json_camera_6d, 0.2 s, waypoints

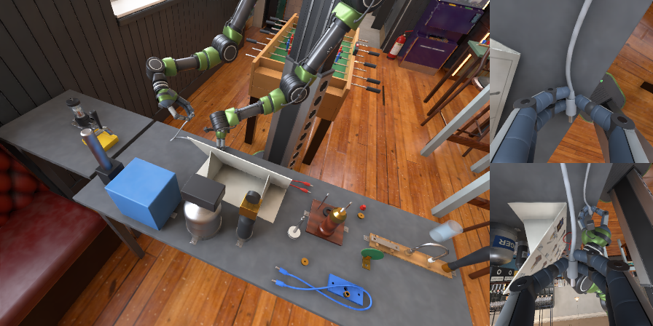R -248 -204 979, 68 62 39, 30 -72 63, 7, tips 0 -12 143, 12 11 145, -12 14 147. L -123 -89 1174, -7 65 76, 2 -76 65, 7, tips 0 13 143, 12 -10 145, -12 -12 146. Base. Camera 862, 10 -64 -76
{"right": {"position": [-0.248, -0.204, 0.979], "rotation": [-0.675, 0.312, 0.669, 0.296, -0.716, 0.632], "gripper": 0.007, "thumb": [0.000, -0.012, 0.143], "index": [0.012, 0.011, 0.145], "middle": [-0.012, 0.014, 0.147]}, "left": {"position": [-0.123, -0.089, 1.174], "rotation": [-0.998, -0.057, -0.041, 0.016, -0.759, 0.651], "gripper": 0.007, "thumb": [0.000, 0.013, 0.143], "index": [0.012, -0.010, 0.145], "middle": [-0.012, -0.012, 0.146]}, "base": [0.000, 0.000, 0.000]}

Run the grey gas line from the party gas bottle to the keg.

{"right": {"position": [-0.248, -0.204, 0.979], "rotation": [-0.675, 0.311, 0.669, 0.296, -0.717, 0.632], "gripper": 0.000, "thumb": [0.000, 0.006, 0.134], "index": [0.012, -0.003, 0.139], "middle": [-0.012, -0.005, 0.139]}, "left": {"position": [-0.123, -0.094, 1.162], "rotation": [-0.998, -0.055, -0.040, 0.016, -0.760, 0.650], "gripper": 0.000, "thumb": [0.000, -0.016, 0.125], "index": [0.012, 0.013, 0.133], "middle": [-0.012, 0.014, 0.132]}, "base": [0.000, 0.000, 0.000]}
